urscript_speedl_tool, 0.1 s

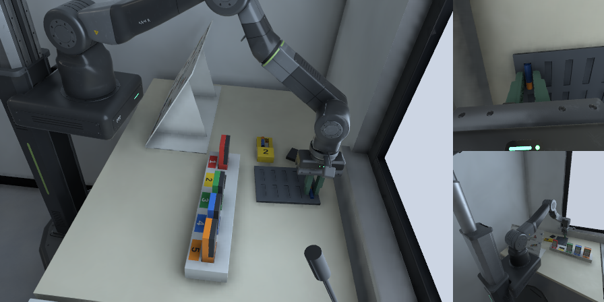R 265 654 639, 0 100 0, -100 0 2, 15. Base. Camera 675, 3 64 77, 100 -5 0

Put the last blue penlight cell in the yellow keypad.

speedl(in_tool([-0.006, 0.002, -0.001, 0.00, 0.00, 0.00]), a=5)
rq_move(255)
set_base([0.000, 0.000, 0.00])
